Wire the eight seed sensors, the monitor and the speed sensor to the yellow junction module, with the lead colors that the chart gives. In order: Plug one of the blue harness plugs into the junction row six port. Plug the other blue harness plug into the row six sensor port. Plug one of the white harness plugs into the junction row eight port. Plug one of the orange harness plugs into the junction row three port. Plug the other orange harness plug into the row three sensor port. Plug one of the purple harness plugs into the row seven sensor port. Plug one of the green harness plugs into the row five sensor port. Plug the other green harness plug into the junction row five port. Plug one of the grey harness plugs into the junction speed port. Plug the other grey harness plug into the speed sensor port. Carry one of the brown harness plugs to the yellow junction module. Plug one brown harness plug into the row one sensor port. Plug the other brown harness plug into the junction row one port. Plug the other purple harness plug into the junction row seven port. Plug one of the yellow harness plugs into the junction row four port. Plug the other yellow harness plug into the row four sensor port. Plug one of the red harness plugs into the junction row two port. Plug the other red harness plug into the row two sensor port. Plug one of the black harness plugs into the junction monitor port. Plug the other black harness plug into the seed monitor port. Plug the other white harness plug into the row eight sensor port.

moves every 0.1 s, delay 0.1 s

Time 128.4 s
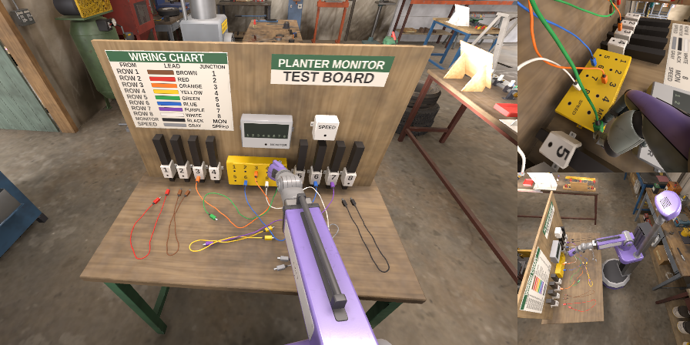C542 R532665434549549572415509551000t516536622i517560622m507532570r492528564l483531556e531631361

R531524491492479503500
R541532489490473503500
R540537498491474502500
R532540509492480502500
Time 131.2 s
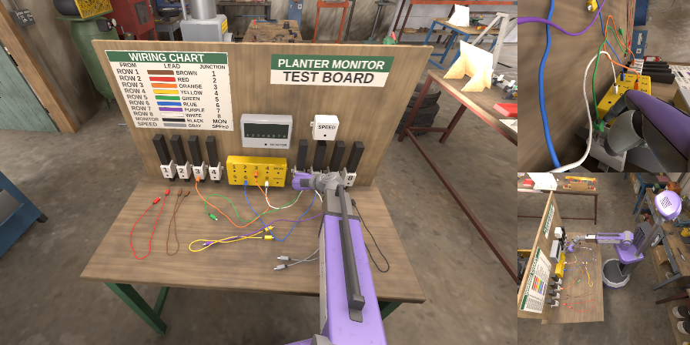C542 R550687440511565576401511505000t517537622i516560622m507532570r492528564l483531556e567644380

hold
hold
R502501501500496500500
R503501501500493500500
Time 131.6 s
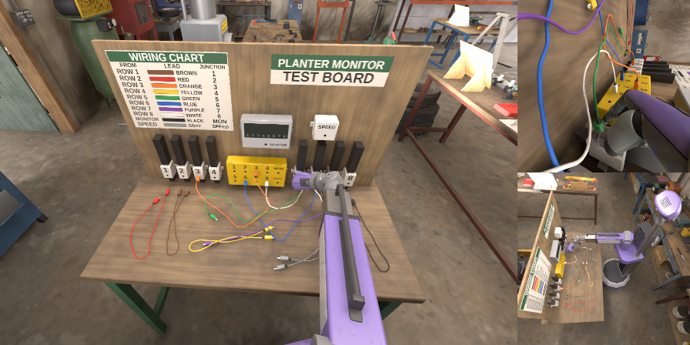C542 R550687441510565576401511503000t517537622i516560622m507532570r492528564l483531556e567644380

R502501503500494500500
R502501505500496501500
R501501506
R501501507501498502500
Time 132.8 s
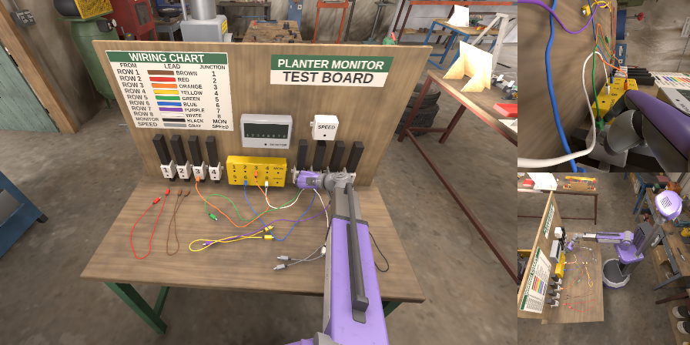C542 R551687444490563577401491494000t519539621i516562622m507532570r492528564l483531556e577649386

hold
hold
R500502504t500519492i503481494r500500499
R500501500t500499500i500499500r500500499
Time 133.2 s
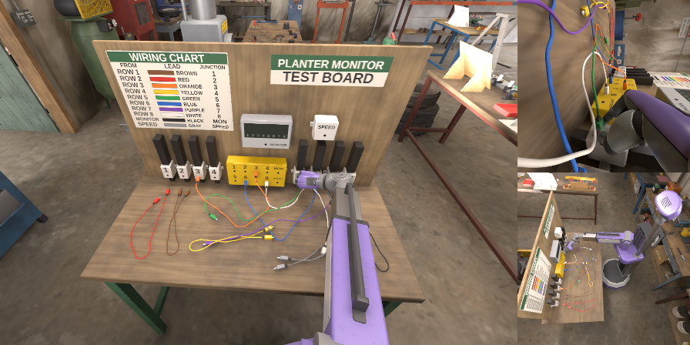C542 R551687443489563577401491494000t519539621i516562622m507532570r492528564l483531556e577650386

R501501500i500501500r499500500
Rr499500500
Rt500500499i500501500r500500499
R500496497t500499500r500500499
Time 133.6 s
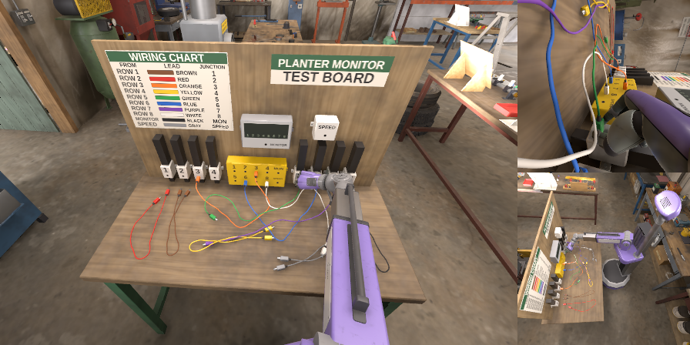C542 R551687443489563577401491494000t519537621i516565623m507532570r491528565l483531556e577650385

R499478485t500495500i500504500m500500501r501500500l500500501
R498456472t498488500i499508500m500500503r500500503l500500502
R498444466t497487500m500502511r500502509l500500507
R498445469t497492500i499504500m500501508l500500510
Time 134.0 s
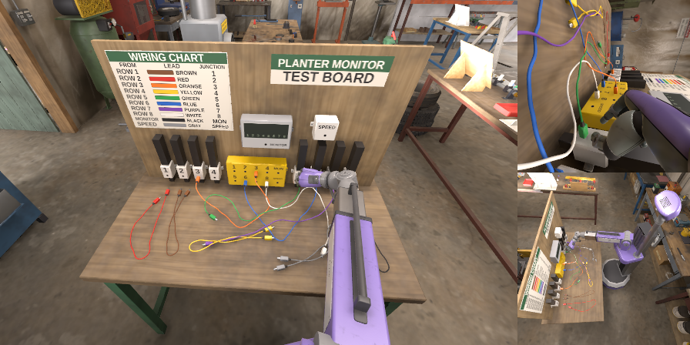C542 R550673433490563577401491494010t517527621i515571623m507532574r492529568l483531559e576637375

R499465482i500499500r499502508l499501507
R500487494i500499500m500501505r499501505l499501507
Ri500499500m500501505l500501505
Rr500501502l500501504
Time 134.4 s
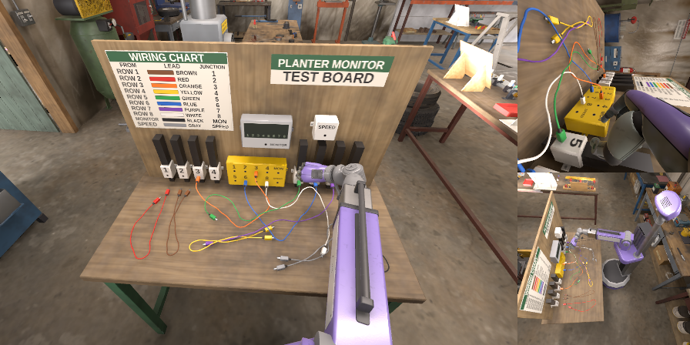C542 R550664429490563577401491494014t516524621i515571623m507534581r491531576l482532567e575629371

R500499499m499501503
Rm499501502 B502508500
Rm500501502 B506522500
Rm500502502 B511537500
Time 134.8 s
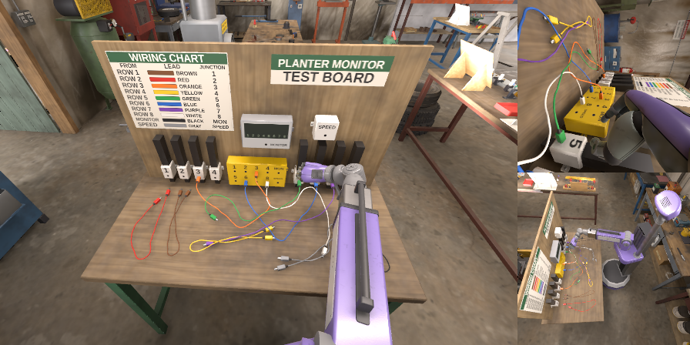C542 R549664429489563577401490494014t516524621i515571623m506535585r491532578l482532570e575630371

B514547500
B515553499
B515552499
B513546500
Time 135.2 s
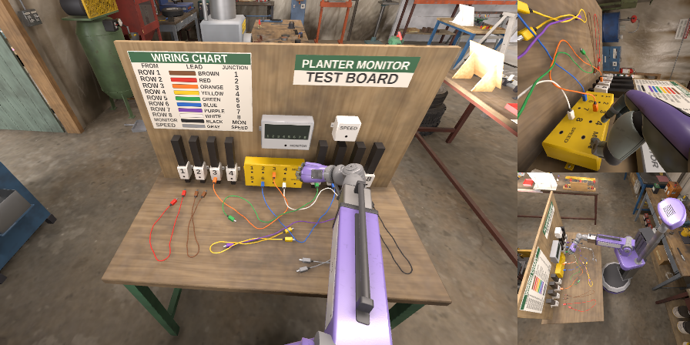C542 R550664429489563577401491494015t516524621i515571623m506536587r491532578l482532570e578630370

B510535500
B505520500
hold
hold
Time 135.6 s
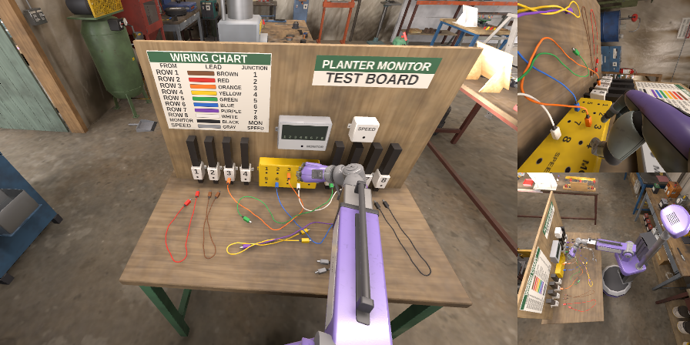C542 R551664429490563577401491494015t516524621i515571623m506537587r491532578l482532570e577630370

hold
hold
R495499500499506500500
R489499501498513500500
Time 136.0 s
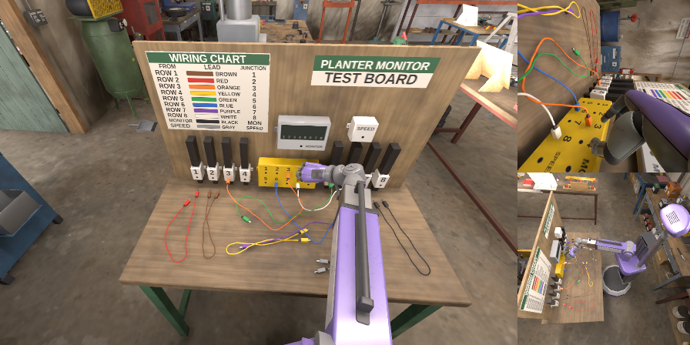C542 R550664429490563577401491495015t516524621i515571623m506537587r491532578l482532570e576630371

R480499503496523499500
R472500504495532499500
R468499503494536500500
R468499501495535500500i500499500
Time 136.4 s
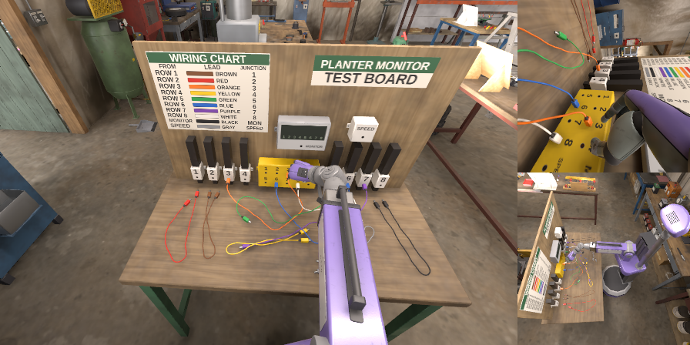C542 R542665430518569570405492531015t516524621i515571623m506537587r491532578l482532570e560628365

R468499499497532501500t499504501i500496500
R467500497498529501500t499507500i500492499
R466501494497528501500t500510500i501490499
R463504490497529501500t500503500i500499500
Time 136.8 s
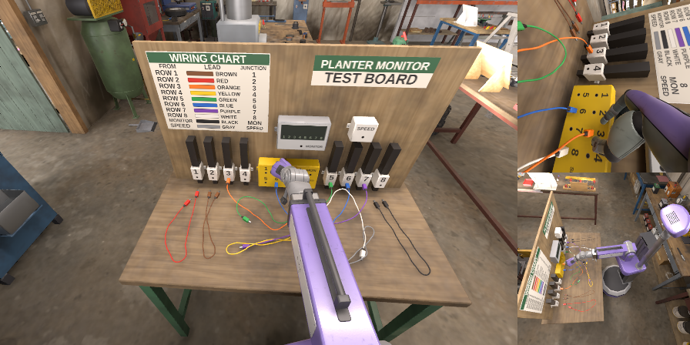C542 R528666429546574549431495573005t515530622i516564622m506537587r491532578l482532570e529626361

R462504487498530502500t501509497i501491498m500499498r500499498l501500499
R461504484498533502500t500500501i500503500m500499500r500500499l500500501
R462504482498536503500t500502501i500499500m500500501
R463503482498538503500t499501502i499503501m500500501
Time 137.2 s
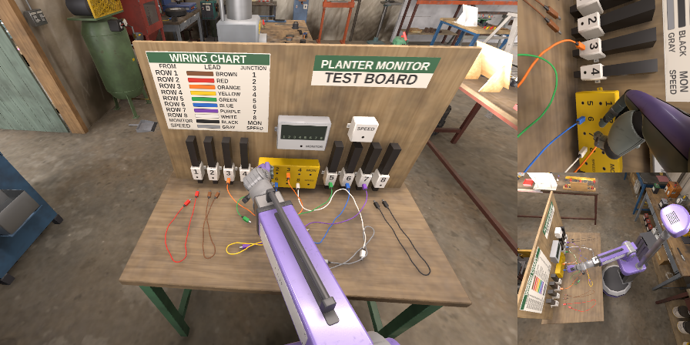C542 R514668423559577525465496594000t515534621i516561622m506536586r491531578l482532570e510626361

R464503482498538503500t500503500i501497500
R464503481498537504500t501512496i501493499m500500499r500499499l501500500
R465504481499537505500t500501500i500499500m500501500r500499500l501500501
R466507481499537505500i500499500
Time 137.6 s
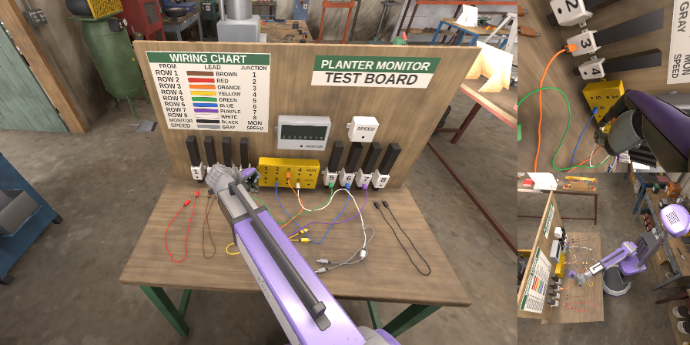C542 R497670413557581488524497597000t516540621i516558621m506536587r491531578l482532570e478626369

R466512481499537504500t499496501
R473527485499530503500r500500499
R483544489499521502500r500500499
R492543494499512502500
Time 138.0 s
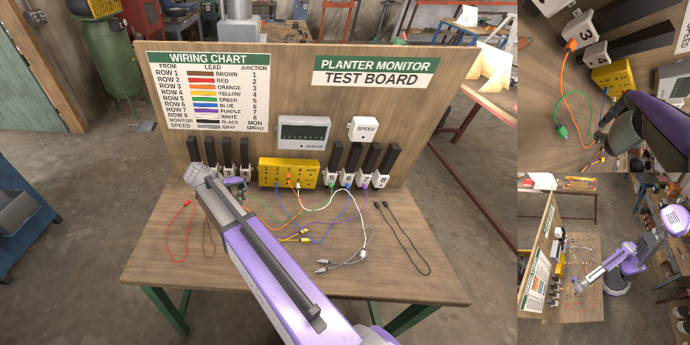C542 R486678407545584468559499581000t515537622i516559622m506537587r491531579l482532571e465630377

R497528497
R500512499
R501503499
hold
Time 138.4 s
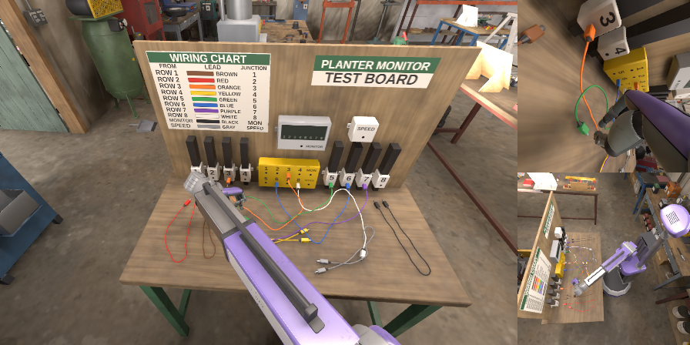C542 R484689405541584465565500576000t515536622i516559622m506537587r491531578l482532571e462641379

hold
R501499500
hold
hold
R502499500
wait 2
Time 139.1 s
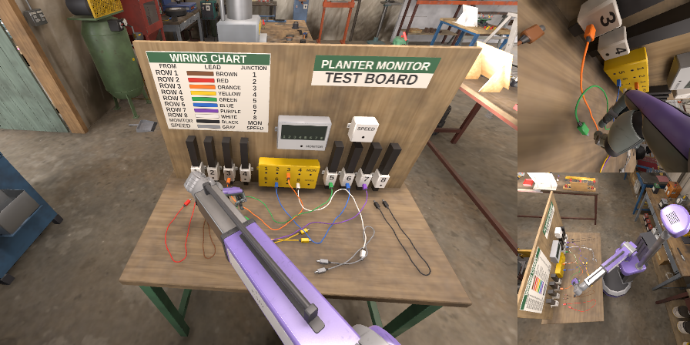C542 R485689406541584465565500576000t515536622i516559622m506537587r491531578l482532571e463641379

hold
R503504499496498496500
R505510499493497492500
R506513499491496490500
R507512499491496489500
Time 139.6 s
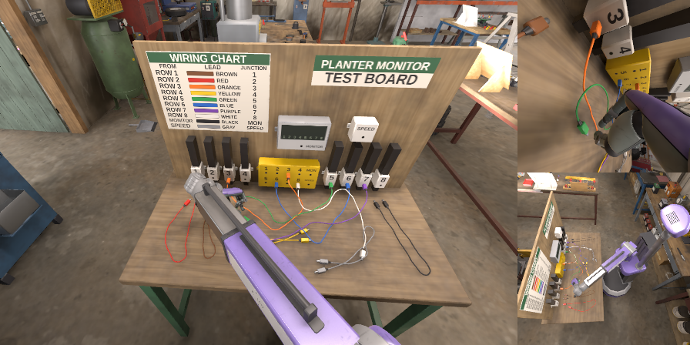C542 R486691406546580462563501578000t515536622i516559622m506537587r491531578l482532571e461644381

R507512499491496489500
R506512499492496490500t500498500i499502500
R505509499495497494500t500495500i499505501
R503506499498499498500t500492500i499509501
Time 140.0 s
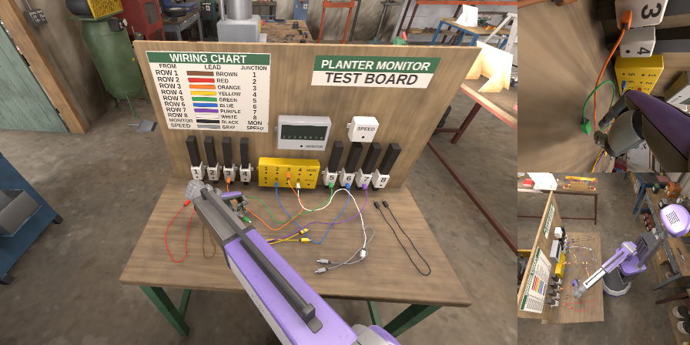C542 R488696405560566455559502581000t515536622i516559622m506537587r491531578l482532571e458654383

R502503499t500493500i499507501
R501502499
R501502499
R501503499m500499500
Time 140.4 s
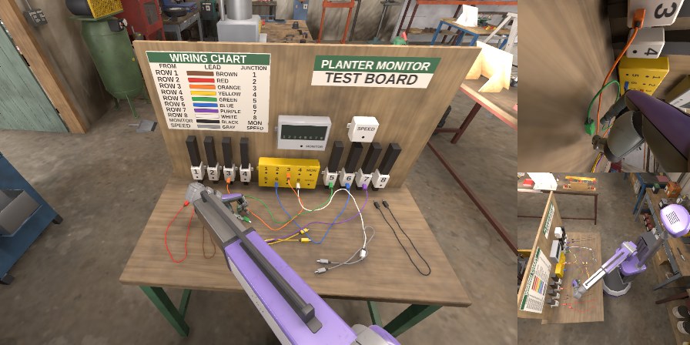C542 R489698405562564455558502582009t515528622i515567623m506537587r491531578l482532571e458657383

R502504499
R502506499
R502507499
R502507498t500501500i500497500
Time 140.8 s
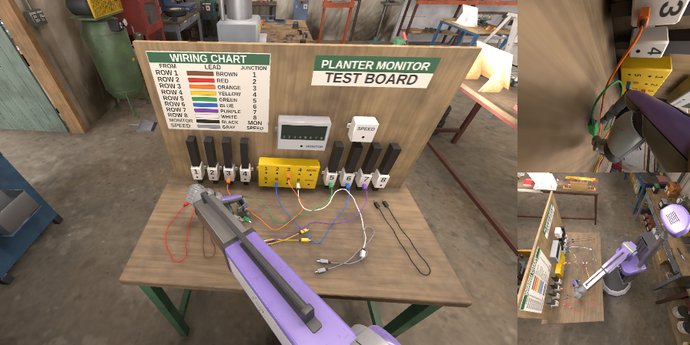C542 R489700405562564455558502582009t515528622i515567623m506536587r491531578l482532571e458658383

R502505498t500505500i501494499
R502502499
Rt500504500
Rt500504500i500502500
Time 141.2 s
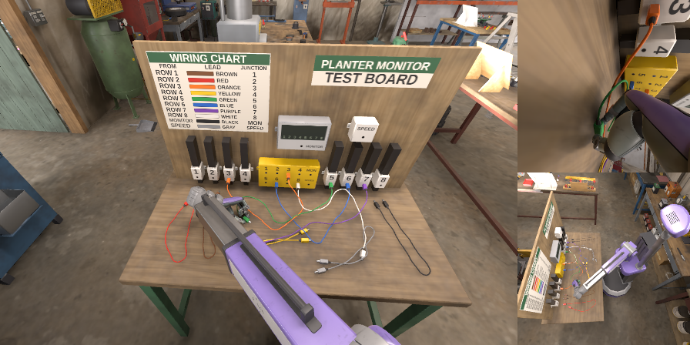C542 R490703404562564455558502582002t515532622i516562622m506536587r491531578l482532571e459660383

Rt500504500
Rt500504500i499503501
Rt500504500i499502501
Rt500504500
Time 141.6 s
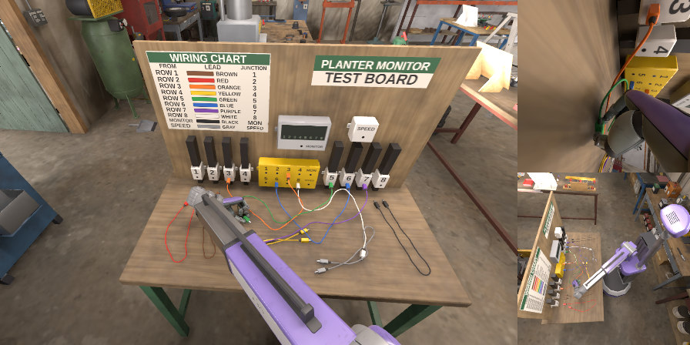C542 R490703404562564455558502582000t515535622i515565623m506536587r491531578l482532571e459660383

Rt500505500i500497500
Rt500499500i501495500
Rt501507497i501493499m500500499l500501500
Rt503521490i503480495m500499497r500499496l501500497
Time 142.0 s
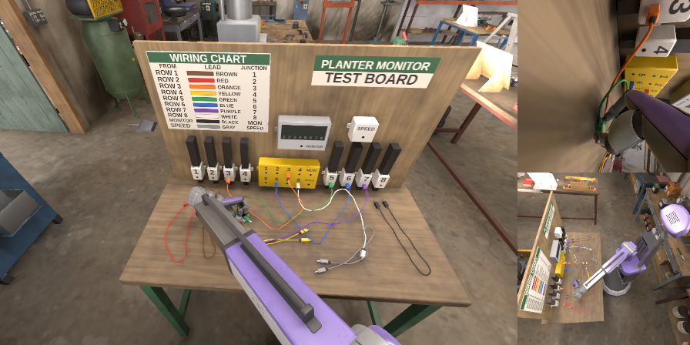C542 R490703404562564455558502582000t515537623i515564623m506536587r491531578l482532571e459660383

Rt505534481i505469488m500498496l502499496
R501493500t506536479i507467486m500498496r500499496
R501485500500499500500t506537478i507466484m500498496r500499496l502499496
R504470503500491500500m500498496r500499496l501499496
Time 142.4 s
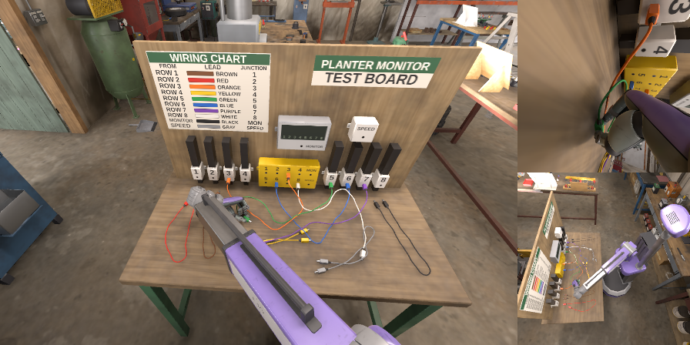C542 R490701404562564455558502582000t515538622i516562622m506535583r492530575l483531566e459658383

R507457507499480500500m500498496r500499496l501499496
R511459510499471500500m500499496r500499496l501499496
R513471511499467500500m501499496r500499496l501500497
R514482511499465500500m501499496r500499496
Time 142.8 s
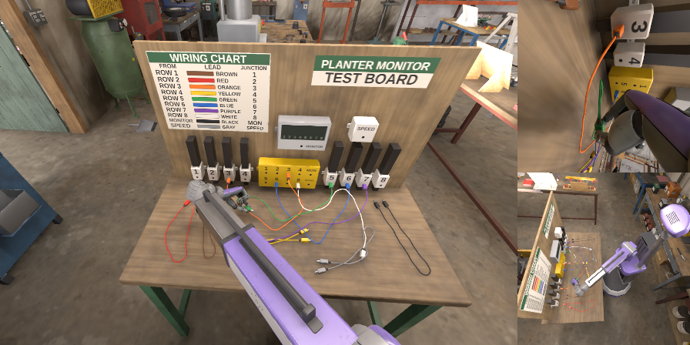C542 R492688408571564470536503593000t515538622i516562622m506534581r492529571l483530562e463647376

R514490511499465500500m500499496r500499496l500501498
R515494511499464500500m500499496r500500496
R515497511499464500500m500499496r500500496l500501498
R516498511499464500500m500499496
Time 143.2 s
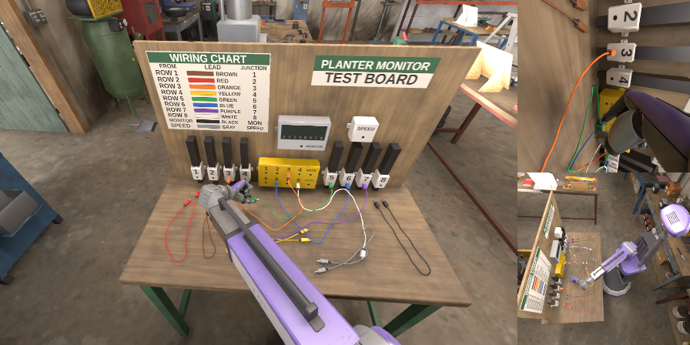C542 R498682415576563511481506598000t515539622i516562622m507533576r492528567l483531558e483641361

R516499511499464501500m500499496r500500497
R517500511499464501500
R517501511499464500500m500500497r500501497
R516500510500468500500
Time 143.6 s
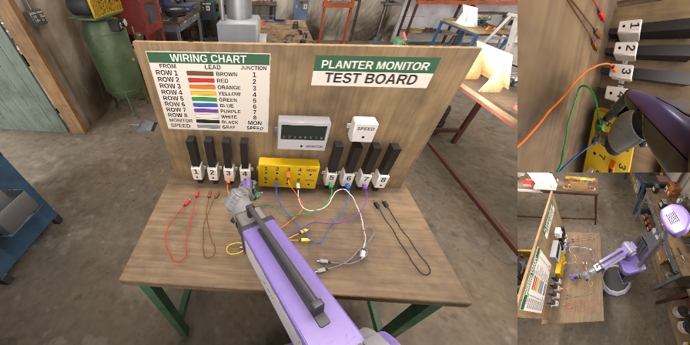C542 R503682420565564541441508580000t515539622i516562622m507532572r492528565l483531557e499640356

R515499509501472501500
R514499509500475500500
R513501510500475500500
R512502510500474500500
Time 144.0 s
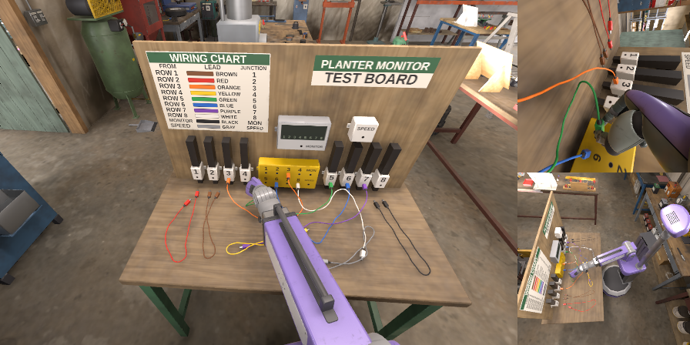C542 R508682425543564564413510549000t514539622i516562622m507532570r492529564l483531556e517640358

R512506513500475500500
R510517522500478500500
R507526527500482501500
R504519523
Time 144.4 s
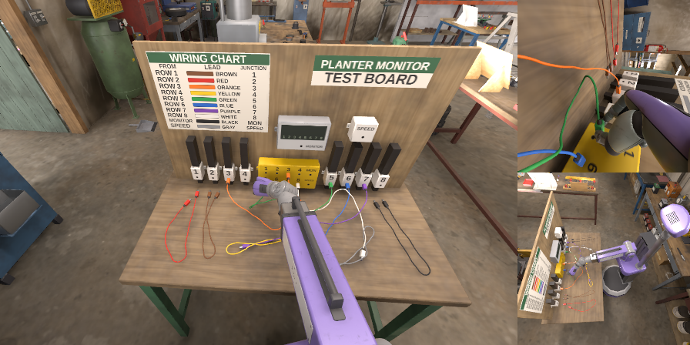C542 R511686431520563575402511517000t514539622i516562622m507532570r492529564l483531556e531643367

R502508513500497501500
R501500505
hold
hold
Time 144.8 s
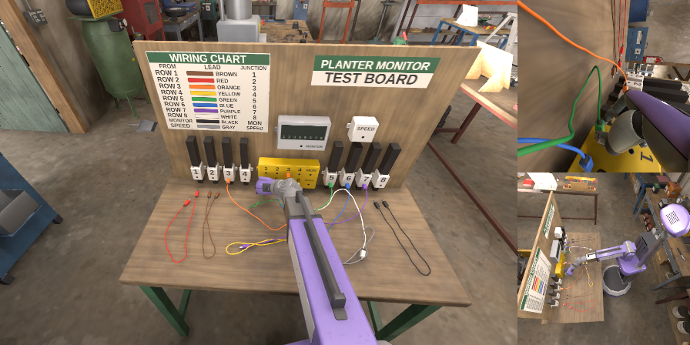C542 R512691438513564576401510508000t514539622i516562622m507532570r492529564l483531556e535647376

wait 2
R500500499
Rt508536479
R500499499
hold
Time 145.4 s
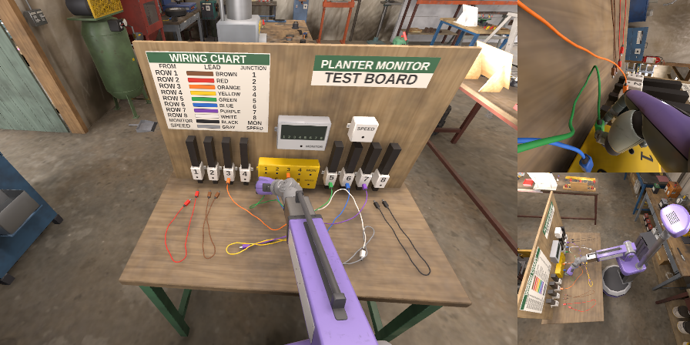C542 R512691438513564576401510508000t515539622i516562622m507532570r492529564l483531556e535648376

R500499499
hold
hold
R502499500501500499500
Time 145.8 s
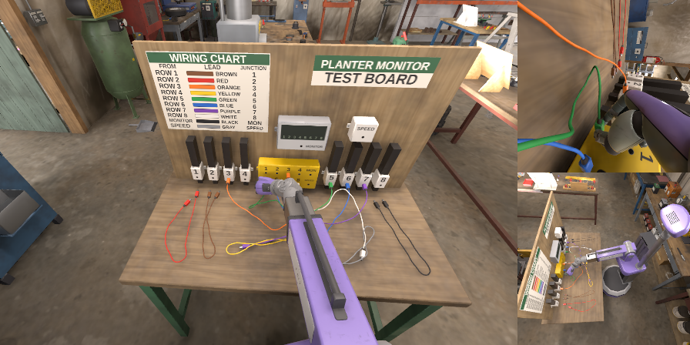C542 R512691438513564576401510508000t516539622i516562622m507532570r492529564l483531556e534648375

R502499502502500499500
R502500503
R501500503
R501499504
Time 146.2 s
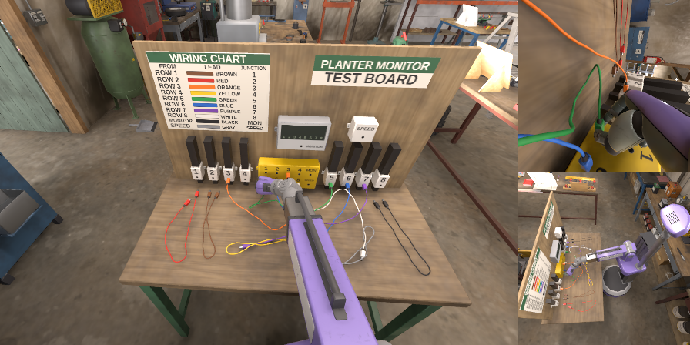C542 R512691439513562577401511509000t516539622i516562622m507532570r492529564l483531556e534648376

R501498505
R501499505
R501499504
R501499503
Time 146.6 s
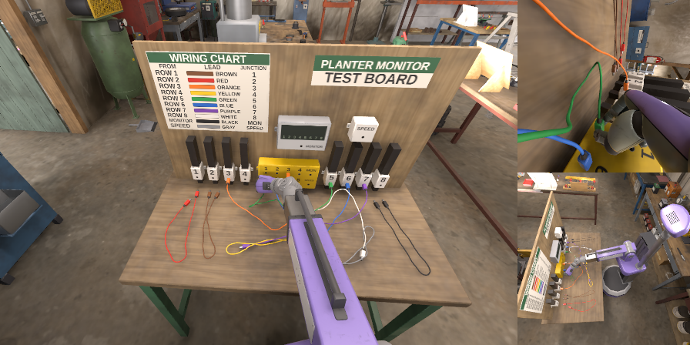C542 R512691441513562577401511509000t518539622i516562622m507532570r492529564l483531556e535648378

Rt504535479i507465484
hold
hold
R503500501500495500500
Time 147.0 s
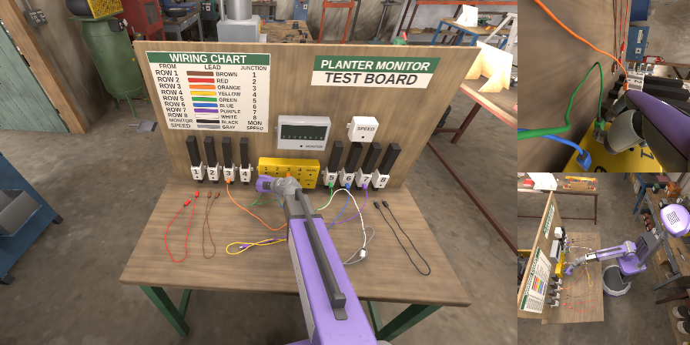C542 R512691441513562577401511508000t519539622i516562622m507532570r492529564l483531556e535648378

R504501502500491500500t502535479i507464484
R504501503500493500500
R503500505500496501500
R502501507
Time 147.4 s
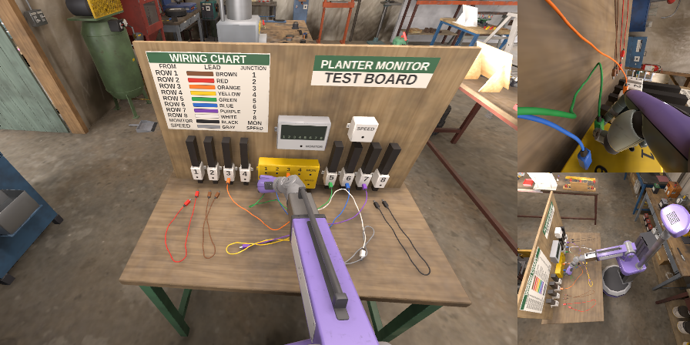C542 R513691441506562578401510500000t519540622i516563622m507532570r492529564l483531556e537648380

R502501508501498502500t501534479
R503502509501498504500
R503502510501499506500
R503503511501499508500
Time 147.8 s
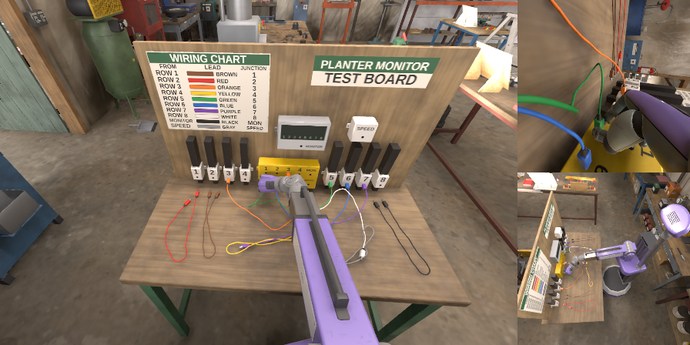C542 R513691443501562578400506497000t521541621i516563622m507532570r492529564l483531556e540649383

R504503512500499508500t499533480
R504504512500500509500
R503503509501500509500
R503502506501500506500
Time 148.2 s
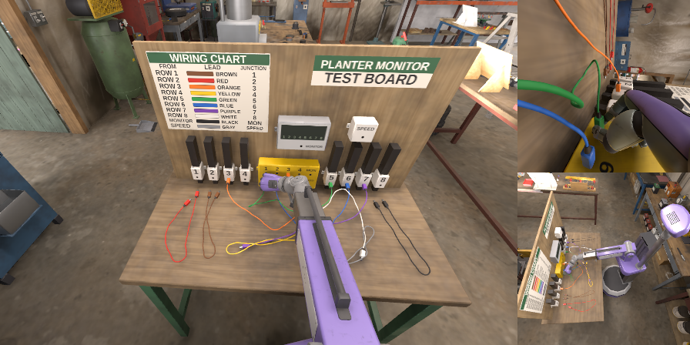C542 R513691444493562578400494496000t523542620i515564622m507532570r492529564l483531556e543652385

hold
Rt498530482
hold
R501502506
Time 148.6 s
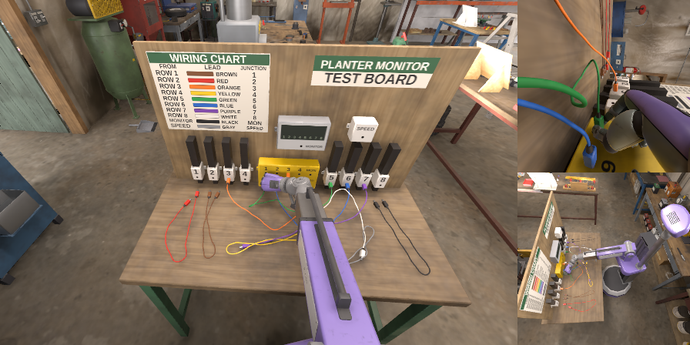C542 R513691445490561578401490495000t523542620i515564622m507532570r492529564l483531556e545654385

R501502507500501496500
R500502508500501492500
R500502508500500489500
R500502509500500488500t497531481
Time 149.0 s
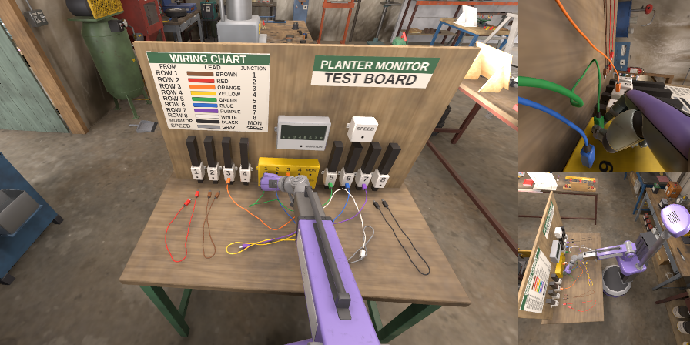C542 R513691445494562578400497495000t524542620i515564622m507532570r492529564l483531556e544652386

R500502509500501491500
hold
hold
R502503506
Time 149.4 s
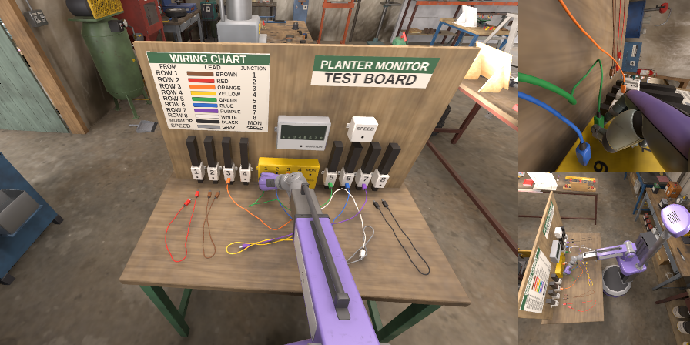C542 R513691445500563578400507494000t525542620i515564622m507532570r492529564l483531556e541649386

R502502504
R502501502
R502501500
hold
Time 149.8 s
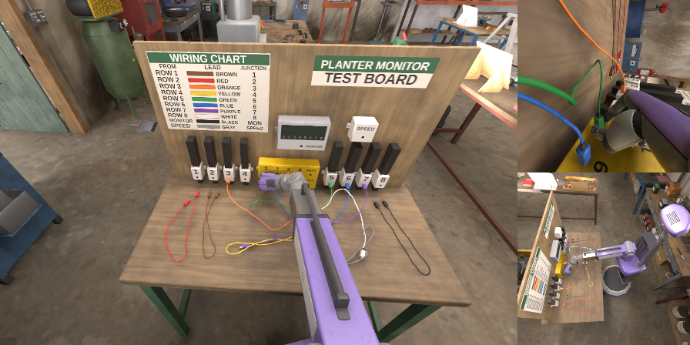C542 R513691444500562578400507495000t524542621i515564622m507532570r492529564l483531556e541649384

hold
hold
R504501501
R506502501
hold
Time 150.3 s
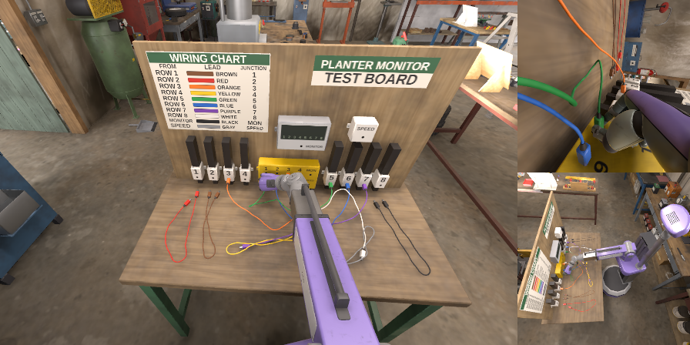C542 R513691444500562578400507495000t523542621i515564622m507532570r492529564l483531556e541649384

hold
Rt500531481
hold
R504501501
R505500501
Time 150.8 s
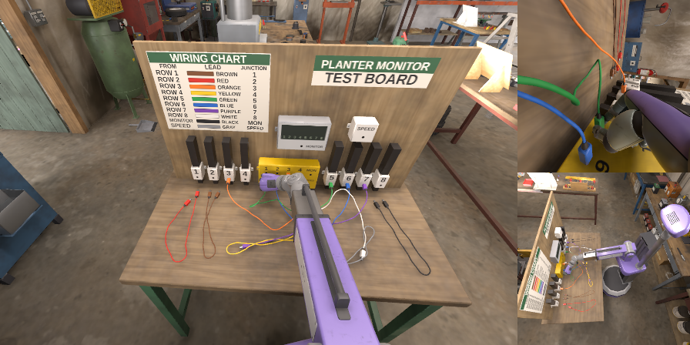C542 R514691444500562578400507495000t522543620i515565623m507532570r492529564l483531556e541649384

R506500501
hold
hold
hold
R505500503t501529481
